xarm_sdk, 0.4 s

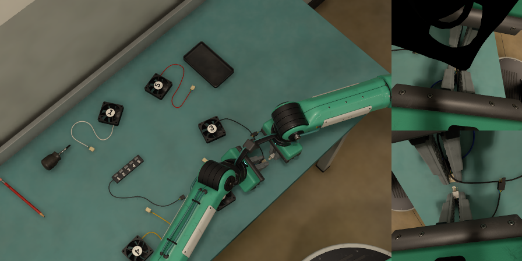R 527 85 13, -1 9 -100, 99 13 0, 9. L 519 131 17, 10 -71 -69, -99 -13 -1, 9. Base. Camera 143 454 1489, 34 -13 -93, -44 -90 -4
right.set_servo_cartesian([526.7, 85.2, 13.1, -179.9, -5.0, 97.7])
right.set_gripper_position(71)
left.set_servo_cartesian([519.4, 131.2, 16.6, -179.1, -46.1, -82.9])
left.set_gripper_position(71)
base.move(0.0, 0.0, 0.0)

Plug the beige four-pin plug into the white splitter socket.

right.set_servo_cartesian([526.6, 85.6, 13.2, -179.9, -5.0, 97.7])
right.set_gripper_position(0)
left.set_servo_cartesian([521.3, 124.5, 15.3, -178.9, -45.1, -83.0])
left.set_gripper_position(0)
base.move(0.1, 0.0, 0.0)
